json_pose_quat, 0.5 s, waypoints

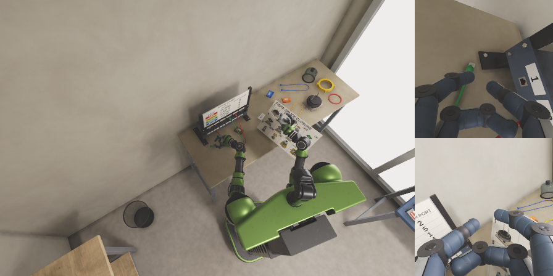R 574 -341 1236, 95 -27 -15, -30 -92 -24, 0, tips 0 -14 147, 12 22 147, -12 -22 98. L 696 108 920, 45 62 -64, 86 -12 49, 0, tips 0 12 145, 12 -21 147, -12 22 97. Base. Camera -32 371 2552, 43 -11 -89, -34 -94 -5
{"right": {"position": [0.574, -0.341, 1.236], "rotation": [0.008, 0.734, -0.198, 0.650], "gripper": 0.000, "thumb": [0.000, -0.014, 0.147], "index": [0.012, 0.022, 0.147], "middle": [-0.012, -0.022, 0.098]}, "left": {"position": [0.696, 0.108, 0.920], "rotation": [0.055, -0.619, -0.661, -0.421], "gripper": 0.000, "thumb": [0.000, 0.012, 0.145], "index": [0.012, -0.021, 0.147], "middle": [-0.012, 0.022, 0.097]}, "base": [0.000, 0.000, 0.000]}

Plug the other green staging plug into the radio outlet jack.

{"right": {"rotation": [0.009, 0.733, -0.198, 0.650], "middle": [-0.012, -0.022, 0.097]}, "left": {"position": [0.697, 0.106, 0.896], "rotation": [0.141, -0.603, -0.695, -0.366]}}
